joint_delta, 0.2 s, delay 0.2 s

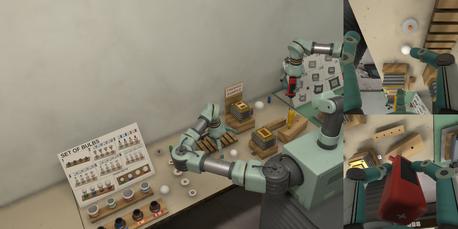R joints 129 44 -120 91 -98 108 -39, 504 -297 305, 0 0 -100, -72 -70 0, 40, tips 0 -25 145, 26 14 146, -26 14 146. L joints 86 43 -81 106 -118 105 59, 484 162 160, 0 -21 -98, 87 48 -11, 121, tips 0 27 146, 71 -41 147, -83 -48 140. Torso joints 348. Base. Camera -520 795 1344, 72 -28 -63, -44 -89 -12

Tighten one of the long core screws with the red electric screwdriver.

R474353569460539507610485t500516493i474489488m525488488 L500501501502500500502499t500500500i500500500m500500500 B500500500
